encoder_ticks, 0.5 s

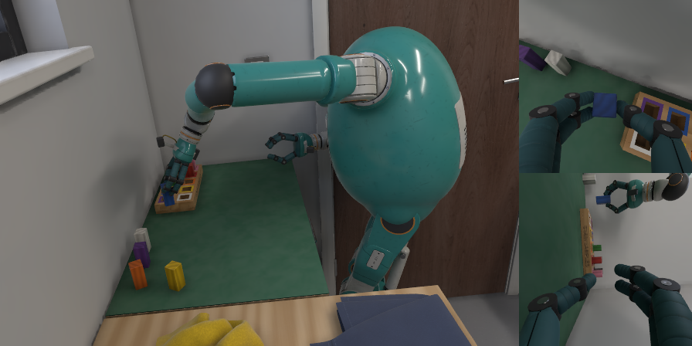R joints -12 11 -23 122 73 -20 -69, 367 -29 888, 75 66 2, -1 -1 100, 23, tips 0 -20 146, 12 19 147, -12 20 147. L joints 91 70 -96 107 -122 75 21, 529 353 918, 39 39 -83, 70 -71 0, 23, tips 0 20 145, 12 -21 146, -12 -20 147. Torso joints 482. Base. Camera -184 1209 1415, 40 -82 -41, -91 -40 -10
1906,2178,1787,3431,2881,1817,1264,23,0,-20,146,12,19,147,-12,20,147,3079,2848,957,3266,659,2900,2283,23,0,20,145,12,-21,146,-12,-20,147,482,0,0,2048

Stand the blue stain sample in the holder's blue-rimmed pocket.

1906,2179,1787,3430,2883,1817,1264,23,0,-21,146,12,20,147,-12,20,147,3095,2705,984,3130,670,2854,2154,8,0,7,140,12,-11,144,-12,-10,143,482,0,0,2048
